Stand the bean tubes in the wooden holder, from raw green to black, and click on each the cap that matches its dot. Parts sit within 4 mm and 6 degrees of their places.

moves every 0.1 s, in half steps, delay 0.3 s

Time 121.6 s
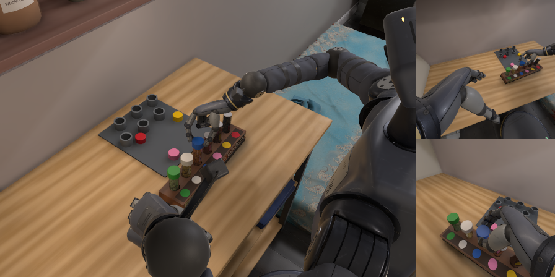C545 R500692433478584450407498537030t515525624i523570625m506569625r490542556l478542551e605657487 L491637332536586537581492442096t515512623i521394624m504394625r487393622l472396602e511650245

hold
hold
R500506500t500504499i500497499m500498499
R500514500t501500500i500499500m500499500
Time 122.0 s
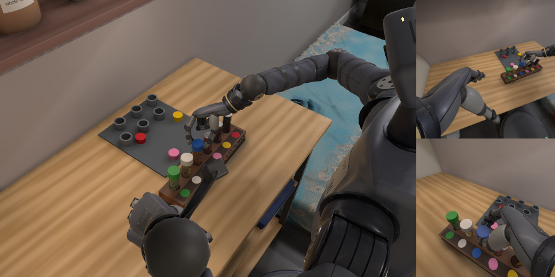C545 R500694433478584450407498537030t514525625i523570625m506569625r490543556l478542551e605658487 L491637332536586537581492442096t515512623i521394624m504394625r487393622l472396602e511650245

R500512500t500499500i500502500m500502500
Rt500498500i500503500m500503500
Rt500497500i500504500m500504500
Rt500492500i500508500m500508500r500499502l500499502
R500494500t500487500i500512500m500512500r501497503l500499504
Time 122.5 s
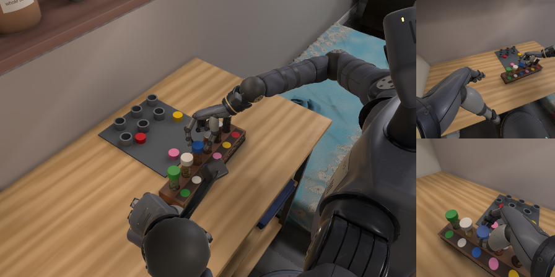C545 R500696433478584450407498537032t514523625i523570625m506569625r490543556l478542551e605659486 L491637332536586537581492442096t515512623i521394624m504394625r487393622l472396602e511650245

R503486499i500509500m500510500r500498506l500499503
R514474493t501494500r500499504l501499505
R526466485e514480508
R535476480r500500502l501499503
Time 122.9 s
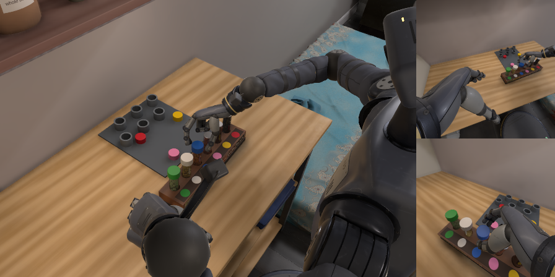C545 R500696433478584450407498537049t514515625i523579625m506579625r490541558l478541553e605658486 L491637332536586537581492442096t515512623i521394624m504394625r487393622l472396602e511650245

R537494479r500500502l500500502
R525512482r500500502
R509520493r500500502l500500501
R503538499r500500502
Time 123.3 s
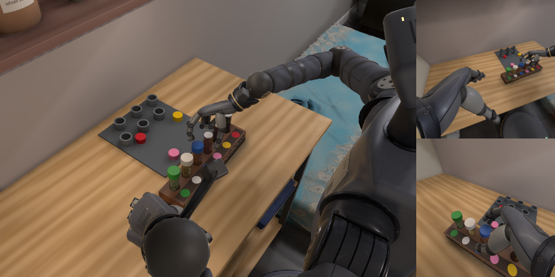C545 R505690431478584450407498538060t515509625i523584625m506584625r490540562l479539558e607655488 L491637332536586537581492442096t515512623i521394624m504394625r487393622l472396602e511650245

R502552501m500501501
R502550501
Rm498502504
R502542501m496502505
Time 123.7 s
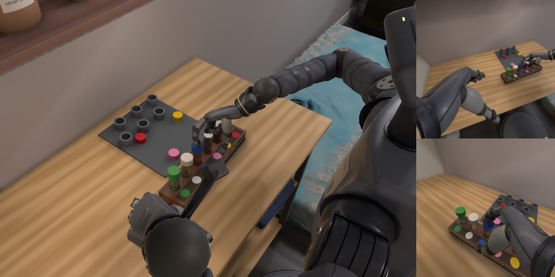C545 R508693428476584450407496537059t515509625i523584625m508583623r490540565l478539559e610657487 L491637331536586537581492442096t515512623i521394624m504394625r487393622l472396602e511650245

Rm495502506
R503536499t500502500i500497500m494499505
R502508501t500504500i500495500m495496504
R497478503i500495500m495496503
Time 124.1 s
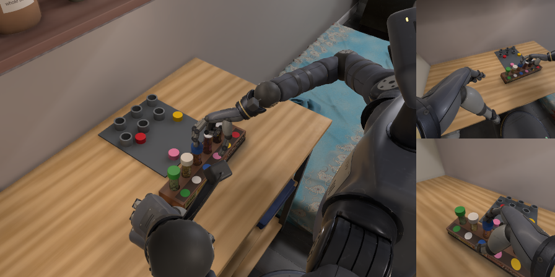C545 R508694428473583451408492537060t515509625i524584625m511584622r490540566l478539559e611658487 L491637331536586537581492442096t515512623i521394624m504394625r487393622l472396602e511651245

R468478519t500504500i500495500m497496501
R443492532t500504500i500495500m499494500e458488502
R456520527t500504500i500495500m500494500
R483540510t500504500i500495500m500495500
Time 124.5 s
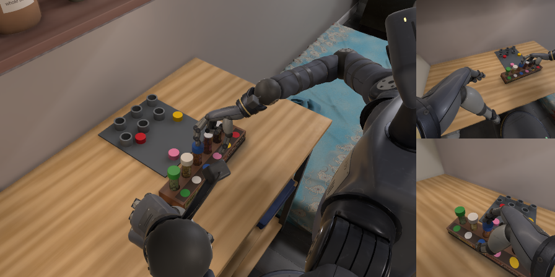C545 R508692429476584451408496538054t515512625i524580625m507582626r490540566l478539559e610657487 L491637331536586537581492442096t515512623i521394624m504394625r487393622l472396602e511651245

R499536502t500504500i500495500m500494500
Rt500505500i500495500m500494500
Rt499505500i500495500m500494500
Rt499505500i500495500m500494500
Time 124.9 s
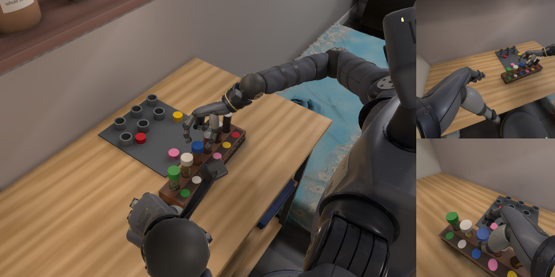C545 R500695433478584450407498537043t515517625i524573625m506575626r490540566l478539559e604657487 L490637331536586537581492442096t515512623i521394624m504394625r487393622l472396602e511650244

Rt500506500i500498500m500494500
Rt500501500i499500500m500494500
R502492501t500506499i499497500m500498499
R500484500t501510498i499495499m500497498r500500498l501500498
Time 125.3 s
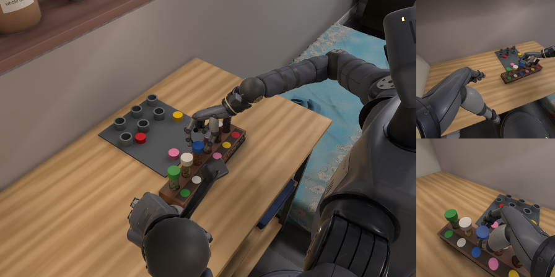C545 R500697433478584450407498537032t515521625i524568626m506568626r490540566l478539559e605658487 L491637332536586537581492442096t515512623i521394624m504394625r487393622l472396602e511650245

R501484498t500508498i500497499m500499498r500500497
Ri500497499m500497499r500500497l501500497
R500498500t501508499i500496499m500496499r500500497
Rt501508499i499495499r500500497l500500498
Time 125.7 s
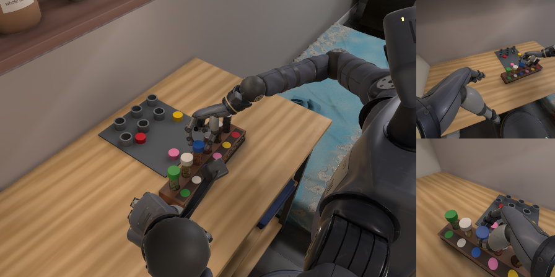C545 R500695434478584450407498538030t515522625i523567626m507567626r490540565l479539559e605658487 L491637332536586537581492442096t515512623i521394624m504394625r487393622l472396602e511650245

Rt501509498m499495498r500500497l500500498
Rr500500497l500501498
R500502500t501507499i500496499m500497499
R500510500t500502500i500499500m501499500r500500501l500500501
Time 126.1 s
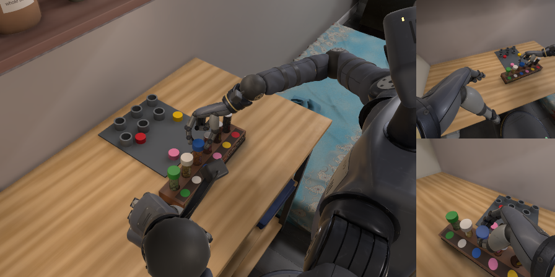C545 R500694433478584450407498538030t515522625i524568626m507567626r490540561l479539556e605657487 L491637332536586537581492442096t515512623i521394624m504394625r487393622l472396602e511650245

R500518500t500499500i500501500m501501500
R500514500t500498500i500502500m500503500
Rt500497500i500504500m500504500
Rt500496500i500505500m500504500
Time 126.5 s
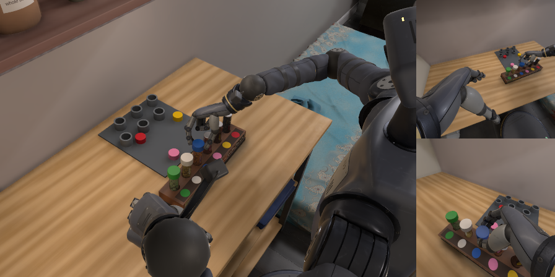C545 R500695433478584450407498537031t515522625i524568626m506567626r490540559l479540554e605658487 L491637332536586537581492442096t515512623i521394624m504394625r487393622l472396602e511650245

R501496503t500494500i500508500m500509500r500500502l500500502
R505480513t500497500
R504464526r500500502
R482472542500496500500m500501500r500500502l500500502
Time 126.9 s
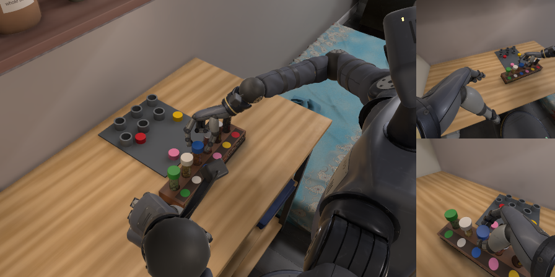C545 R500697433478584450407498537038t514518625i524572626m507571626r490540561l478540555e605658486 L491637332536586537581492442096t515512623i521394624m504394625r487393622l472396602e511650245

R452492552500492500500r500500502
R431526545498488499500r500500502
R425558534499486497500r500500502l501500501e436512486
R436580523501486498500l501499501
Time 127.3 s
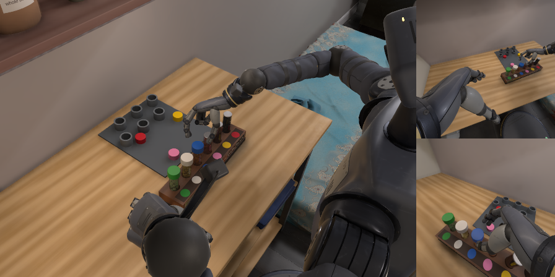C545 R499692439479584450407498537048t514515625i524578626m507578626r490540563l478540558e606655488 L491637331536586537581492442096t515512623i521394624m504394625r487393622l472396602e511650245

R454590517500486500500
R475588509500492500500
R490576504500496500500r500501500
R497556501
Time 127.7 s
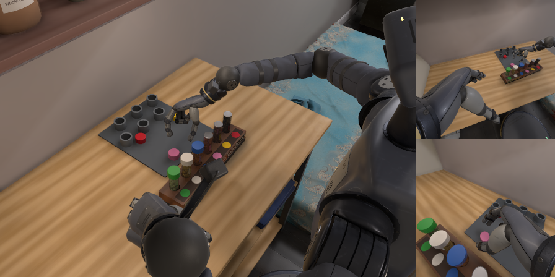C545 R485702446485584448404500527048t514515625i524578626m507578626r490540566l479539559e594657485 L490637332536586537581492442096t515512623i521394624m504394625r487393622l472396602e511650245

R500538500
R500520500
hold
hold
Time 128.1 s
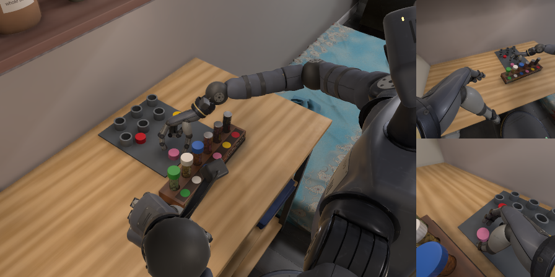C545 R481718448488583446403500522048t514515625i524578626m507578626r490540566l479539560e589665481 L491637332536586537581492442096t515512623i521394624m504394625r487393622l472396602e511650245

hold
R502500501t501506500i500494500m500494500
R502502501
Rt500505500i500494500m500494500
Rt500505500i500494500m500494500
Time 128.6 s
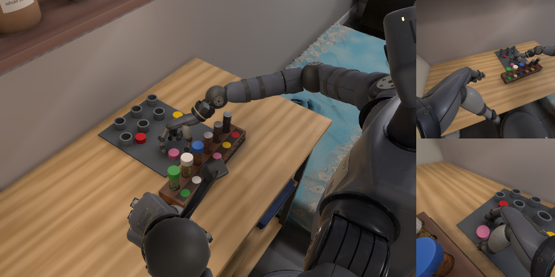C545 R481721448487584447403500523048t514515625i524578626m507578626r490540566l479539560e589666480 L491637332536586537581492442096t515512623i521394624m504394625r487393622l472396602e511650245

Rt500505500i500494500m500494500
Rt500505500i500493500m500494500
Rt500504499i500497499m500498499
R501498498t501509498i499497499m499497498r500500498l500501498
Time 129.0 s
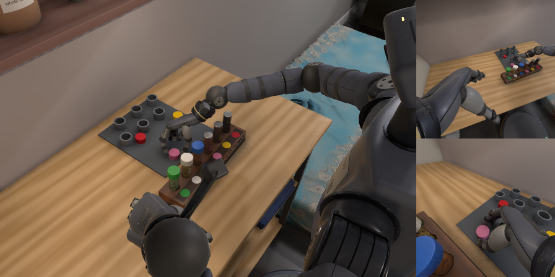C545 R481721448487584447403500523034t515522625i524570626m507570626r490540566l479539560e589666480 L491637332536586537581492442096t515512623i521394624m504394625r487393622l472396602e511650245

R501482498t501512497i499496498m499497498r500500497l501500497
R502460501t501510498l501500497
R506434500500504500500t501510498i499494499m500494499r500500497l501500497
R512418498500506500500r500500497e517458522
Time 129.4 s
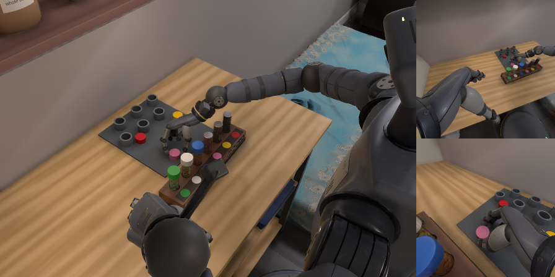C545 R481721448488584447403500523031t515522625i524568626m507568626r490540565l479539559e589666480 L491637332536586537581492442096t515512623i521394624m504394625r487393622l472396602e511650245

R525410497500508500500
R538414497500510500500t500510498m500495498r500500497l500500498
R554424495500512500500
R568436494500512500500r499501497l500500498
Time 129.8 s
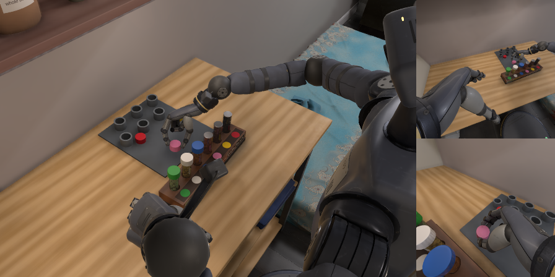C545 R483708448486584447403500525030t515523624i524568626m506568626r491540561l479539555e591660483 L491637332536585537581492442096t515512623i521394624m504394625r487393622l472396602e511650245

R579452492500510500500
R581468493499508497500
R564492492499506497500r500501499l500501499
R544512494
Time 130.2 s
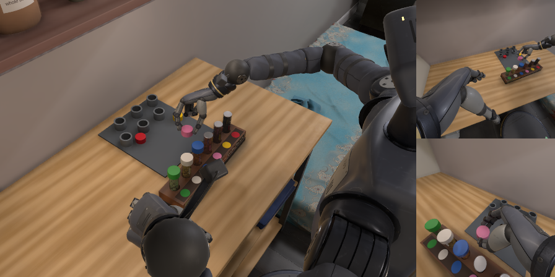C545 R493692447481584449406499533030t515523624i524568626m506568626r490540558l479539553e603652488 L491637332536585537581491442096t515512623i521394624m504394625r487393622l472396602e511650245

R520518498
R504514500r500501499l500501499
hold
hold
